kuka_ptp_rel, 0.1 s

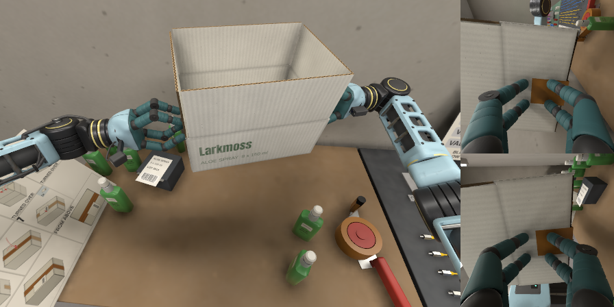R joints 57 33 -31 49 136 -103 98, 544 -184 349, -21 98 1, 0 1 -100, 26, tips 18 -20 130, 19 22 131, -19 20 130, -19 -18 130. L joints 76 73 -90 110 3 41 74, 479 115 347, 21 -98 -1, 0 1 -100, 27, tips 18 22 131, 19 -21 131, -19 -20 131, -19 20 130. Torso joints 810. Base. Head 0 49. Camera 133 0 647, 66 0 -75, 0 -100 0

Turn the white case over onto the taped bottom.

R: PTP_REL {A1 0.02, A2 -0.02, A3 -0.01, A4 -0.05, A5 -0.01, A6 -0.01, A7 -0.01}
R: GRIP(27.0)
L: GRIP(25.6)
